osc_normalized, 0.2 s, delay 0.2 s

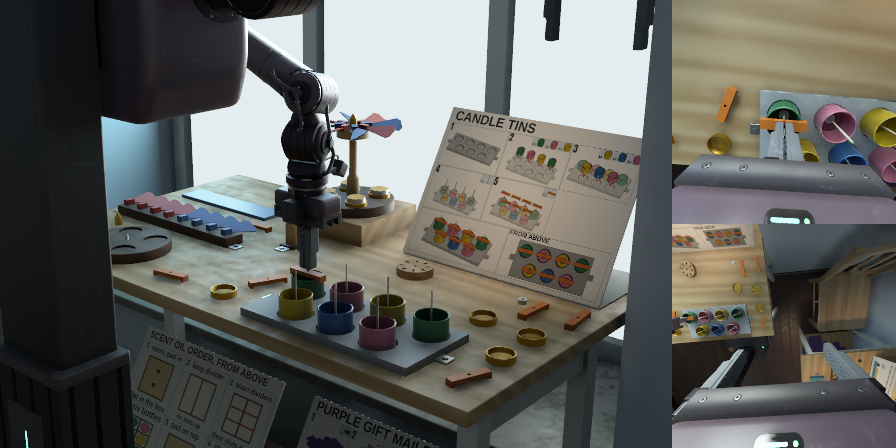R 392 -473 494, 0 0 -100, 0 -100 0, 110. L 397 25 74, 1 0 -100, -1 -100 0, 2. Base. Camera -787 -1080 665, 71 63 -31, 66 -75 0

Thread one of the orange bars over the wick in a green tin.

[0.002, 0.000, -0.001, 0.000, 0.000, 0.000, -1.00, 0.000, 0.000, 0.000, 0.000, 0.000, 0.000, 0.64, 0.000, 0.000, 0.000]
